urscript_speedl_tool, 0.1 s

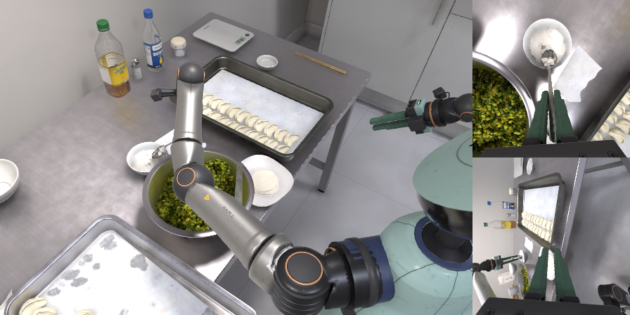R 405 739 792, -68 62 39, 54 79 -30, 10. L -129 817 796, -16 99 3, -7 -4 100, 10. Camera 1687, 2 75 67, 100 -3 0

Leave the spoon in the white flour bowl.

speedl(in_tool([0.000, 0.000, 0.000, 0.00, 0.00, 0.00]), a=5) # right
rq_move(223) # right
speedl(in_tool([0.026, 0.001, -0.017, -0.03, -0.62, -0.11]), a=5) # left
rq_move(255) # left
